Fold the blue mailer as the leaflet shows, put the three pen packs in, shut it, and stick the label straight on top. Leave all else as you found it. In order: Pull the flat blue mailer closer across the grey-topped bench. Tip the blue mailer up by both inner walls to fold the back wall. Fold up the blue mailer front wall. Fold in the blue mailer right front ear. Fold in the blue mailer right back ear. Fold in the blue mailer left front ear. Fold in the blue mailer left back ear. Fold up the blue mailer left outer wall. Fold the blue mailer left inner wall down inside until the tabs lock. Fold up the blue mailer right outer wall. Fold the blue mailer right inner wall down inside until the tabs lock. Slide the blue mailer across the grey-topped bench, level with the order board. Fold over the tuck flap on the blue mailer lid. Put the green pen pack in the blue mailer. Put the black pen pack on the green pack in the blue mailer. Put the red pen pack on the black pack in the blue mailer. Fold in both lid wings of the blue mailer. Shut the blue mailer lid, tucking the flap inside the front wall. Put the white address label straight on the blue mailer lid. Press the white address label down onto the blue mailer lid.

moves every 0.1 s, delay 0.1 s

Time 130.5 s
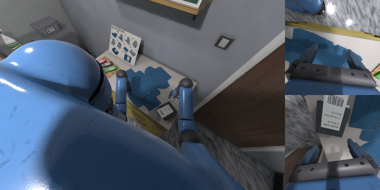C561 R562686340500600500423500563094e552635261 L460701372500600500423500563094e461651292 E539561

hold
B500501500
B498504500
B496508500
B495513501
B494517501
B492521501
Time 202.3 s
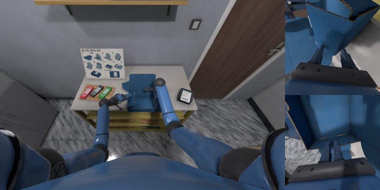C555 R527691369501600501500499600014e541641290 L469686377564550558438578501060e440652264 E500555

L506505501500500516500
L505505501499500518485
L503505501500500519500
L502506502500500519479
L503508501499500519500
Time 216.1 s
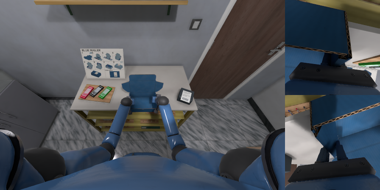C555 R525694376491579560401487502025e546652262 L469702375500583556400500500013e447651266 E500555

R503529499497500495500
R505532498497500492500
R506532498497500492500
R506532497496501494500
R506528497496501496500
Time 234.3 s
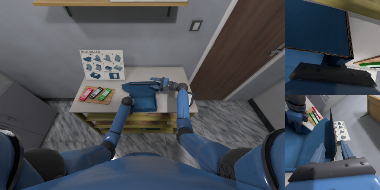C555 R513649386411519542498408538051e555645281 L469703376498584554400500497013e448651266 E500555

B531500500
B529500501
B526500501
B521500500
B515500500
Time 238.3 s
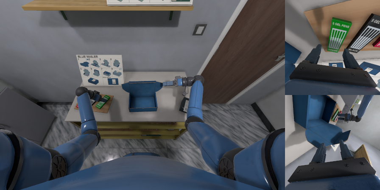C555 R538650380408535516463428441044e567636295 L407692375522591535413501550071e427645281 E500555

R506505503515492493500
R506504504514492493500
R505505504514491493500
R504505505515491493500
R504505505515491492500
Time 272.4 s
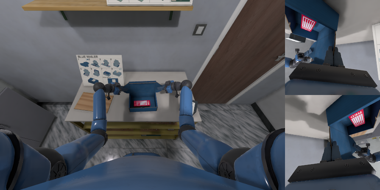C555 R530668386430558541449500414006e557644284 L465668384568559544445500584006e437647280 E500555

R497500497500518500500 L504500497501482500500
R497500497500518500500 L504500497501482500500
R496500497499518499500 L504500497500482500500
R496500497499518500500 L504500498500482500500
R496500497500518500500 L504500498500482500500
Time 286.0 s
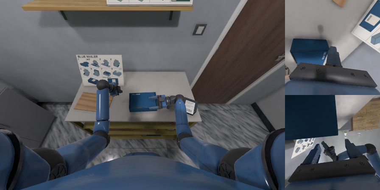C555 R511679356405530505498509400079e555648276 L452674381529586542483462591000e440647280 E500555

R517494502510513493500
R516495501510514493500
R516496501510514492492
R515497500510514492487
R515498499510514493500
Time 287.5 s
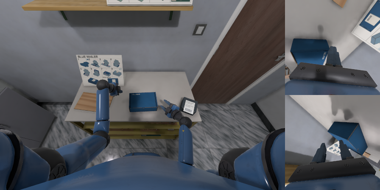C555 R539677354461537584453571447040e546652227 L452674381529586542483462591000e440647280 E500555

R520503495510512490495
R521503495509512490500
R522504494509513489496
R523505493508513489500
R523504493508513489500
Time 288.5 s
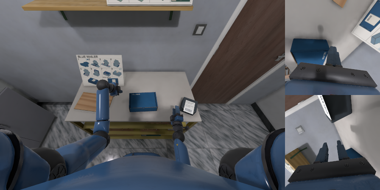C555 R564681346518513597475597492031e547648213 L452674381529586542483462591000e440647280 E500555

R527508485503516490500
R527508484502516490500
R526508484501516491500
R523507485501514493500
R519506487500512494500
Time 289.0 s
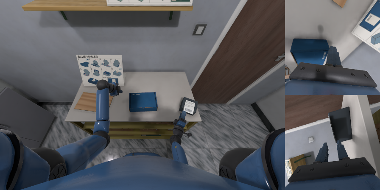C555 R579686337548503588493600500031e549648213 L452674381529586542483462591000e440647280 E500555

R515505489499511495500
R512505490499509496500
R508503494500505498500
hold
R500499500500501500500
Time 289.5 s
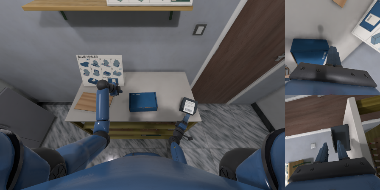C555 R585688332560500580500600500031e549649215 L452674381529586542483462591000e440647280 E500555

hold
hold
R503500506
R506500512
R507500516
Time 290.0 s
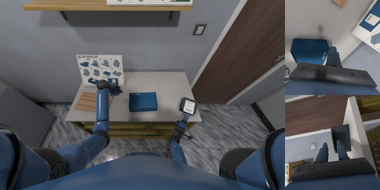C555 R586688334561500579500600500031e549649216 L452674381529586542483462591000e440647280 E500555

R507500517
R507499516
R506500513
R504500507
hold
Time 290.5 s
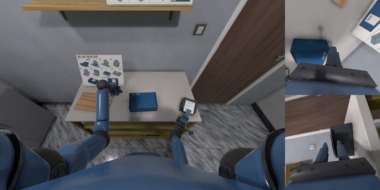C555 R590688342561500579500600500031e548651224 L452674381529586542483462591000e440647280 E500555

hold
R500500499500500500469
hold
hold
hold
hold
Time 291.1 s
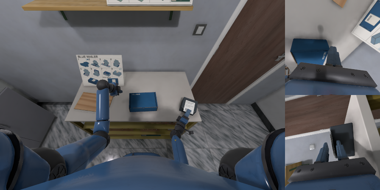C555 R590688342561500579500600500021e548651224 L452674381529586542483462591000e440647280 E500555

hold
hold
hold
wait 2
R496493494
R493486487
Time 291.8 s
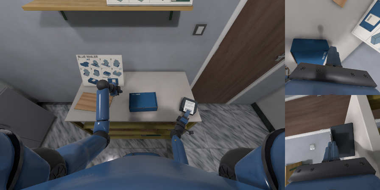C555 R590688342561500579500600500000e548651224 L452674381529586542483462591000e440647280 E500555

R490481479
R490479478
R489481482
R488485489500499500500
R481492499499497501500 L501500501
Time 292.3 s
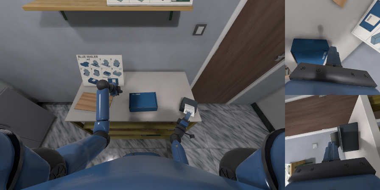C555 R585679333561500579500600500000e550648213 L452674381529586542483462591000e440647280 E500555

R471498508499494502500
R460499515498492502500
R453499518498492501500
R449499519498491501500
R448499520498491500500
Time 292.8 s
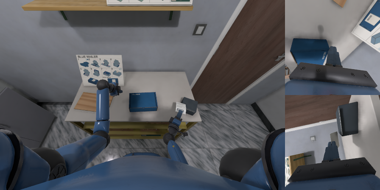C555 R567676337552504585497600497000e559648215 L452674381529586542483462591000e440647280 E500555

R449499520499491500500
R448499519500491500500
R449499519501491500500
R449499519501491500500
R449499519502491499500
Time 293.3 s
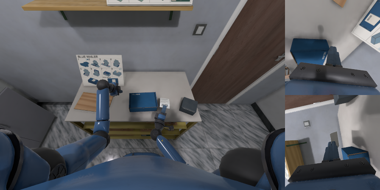C555 R538676348537505593498600495000e559652230 L452674381529586542483462591000e440647280 E500555

R449499519502491499500
R450499518502491500500
R453498517502491500500
R464498513502493499500
R477499508501496500500
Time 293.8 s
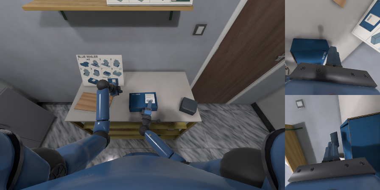C555 R510675359521501598500600499000e549654244 L452674381529586542483462591000e440647280 E500555

R488500504500497500500
R497500501
hold
hold
hold
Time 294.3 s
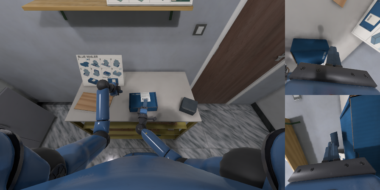C555 R504675361517500599500600500000e547653247 L452674381529586542483462591000e440647280 E500555

hold
R501503501500501500500 L512500500
R501506501500502500500 L525501499499500501500
R501510501 L536502499
R501514500499501500500 L543501500498501502500
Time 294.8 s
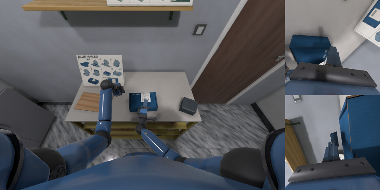C555 R504677362518500598500600500000e546653248 L460675381529587541483462591000e442647280 E500555

R501514499494500500500 L548501499498501502500
R500512498490500500500 L550502499498501502500
R500509498489500500500 L550502499498501502500
R500506498491500499500 L549502499498500501500
R500503499495500499500 L546502499498500501500
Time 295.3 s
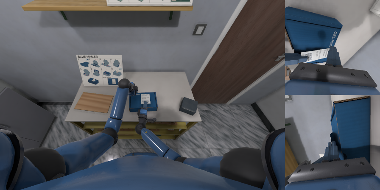C555 R504684361519514597500599486000e546653248 L486676380526589537486465593000e451645283 E500555

R500501499498500500500 L541503499498501501500
R500500500 L529506500499501501500
L517511500
L508514499
L502516499
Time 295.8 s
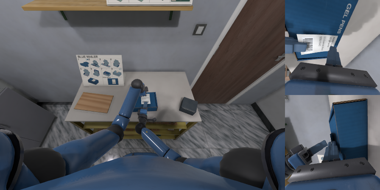C555 R504685361519517597501599483000e546653248 L503680380524590535487467594000e458642287 E500555

L499515499
L499513500
L500512500
L500510500
L500509500
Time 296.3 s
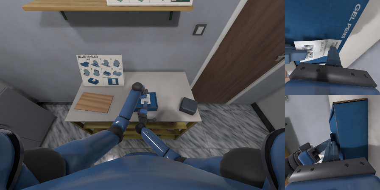C555 R504685361519517597501599483000e546653248 L503687380525590536487467593000e458643286 E500555

hold
hold
R500498499499500500513
R500496499 L500508500
R500497499
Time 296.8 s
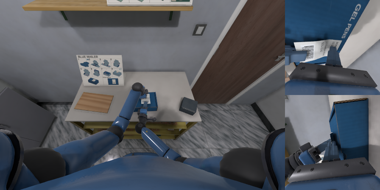C555 R504684361519517597501598482000e546653248 L503687380524590536487466593000e458643286 E500555

R500498498
R499499495
R499499491
R498498486
R499497482500500500510 L500507500
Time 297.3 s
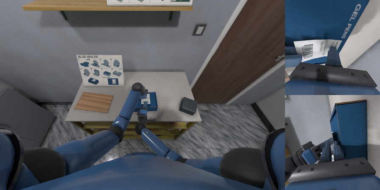C555 R504683359519517597501598482013e547654248 L503687380524590536487466593000e459643286 E500555

R506495482 L500501500
R514493484500500500511 L500495499
R523490486 L501492495
R530487487501500500509 L501492490
R536487491 L501495484
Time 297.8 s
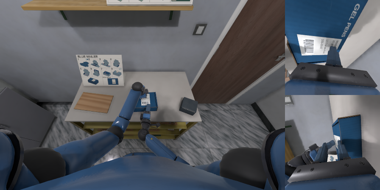C555 R511679348519517597501598482041e555653238 L503684378524590535487467593000e458643284 E500555

R539487495500500500508 L501499481
R540487497 L501503484
R539487498500500500507 L500507488
R535489499 L500511494
R530491498 L500513498
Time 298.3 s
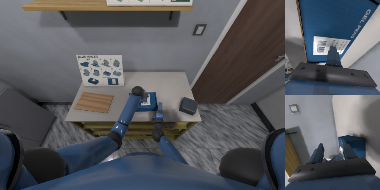C555 R532672346518518597500598482058e563650223 L504686370524590535487467593000e457646278 E500555

R521493498 L500509500
R513496500
R507498502
R502500502500500500503 L500506500
R500501501 L500499500
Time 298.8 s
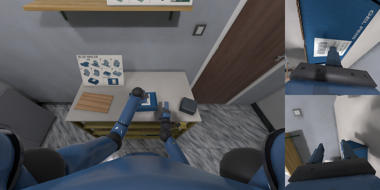C555 R541669346518517597501598482058e562648217 L504687371525590536487466593000e456647278 E500555

L500493498
L500491493
L501494487
L501497482
L501500481
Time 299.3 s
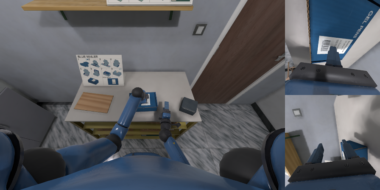C555 R541669345518517597500598482061e562648216 L504684366524590535487467593000e456647275 E500555

L501506486
L500510492
L500511496
L500510499
L500509500
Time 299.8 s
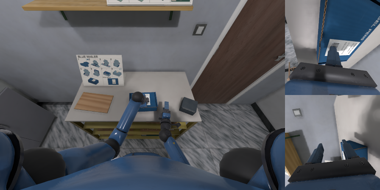C555 R541669345518517597500598482061e562648216 L504687361525590536487466593000e454649270 E500555

hold
hold
hold
hold
R501501502
R501501503
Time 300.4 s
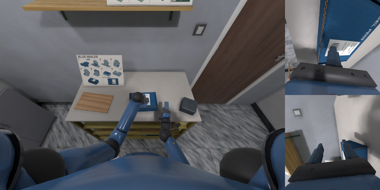C555 R541669346518517597500598483061e562648217 L504687361525590536487466593000e454649270 E500555

R501501503
R500501502
hold
hold
L500499500
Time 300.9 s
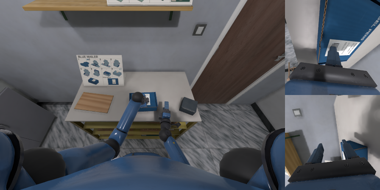C555 R541669346518517597500598483061e562648217 L504687361525590536487466593000e454649270 E500555

L500491500499500500510
L497484500500500500506
L492481500501500499512
L482484501503499498500
L472488501504498498517
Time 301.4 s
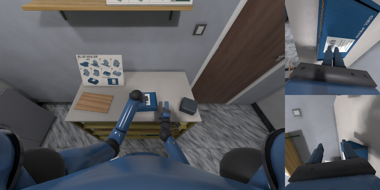C555 R541669346518517597500598482061e561648216 L501681361525590537486466593010e454649270 E500555

L463490502506498498500
L457490503507498498540
L454490502507497497500
L454489502508497497525
L458490502507498498500
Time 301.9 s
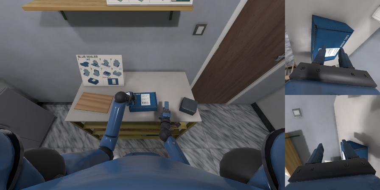C555 R541669346518517597500598482061e562648216 L479675362528583548480456587049e446652261 E500555

L463492502506498498507
L470494501505498498500
L478495501504498499500
L488497501
hold
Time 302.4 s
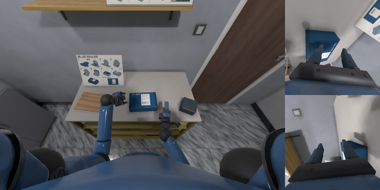C555 R541669346518517597500598482061e562648216 L462671363529577557476448582060e442653255 E500555

L500500500
hold
hold
hold
hold
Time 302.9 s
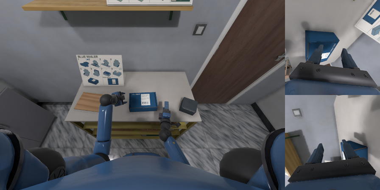C555 R541669346518517597500598482061e562648216 L462671363528577557476448582060e442653255 E500555

hold
hold
hold
hold
hold
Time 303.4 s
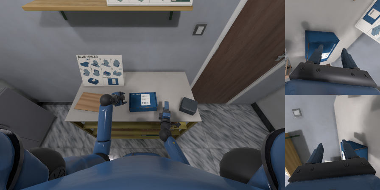C555 R541669346518517597500598482061e562648216 L462671363528577557476448582060e442653255 E500555

done
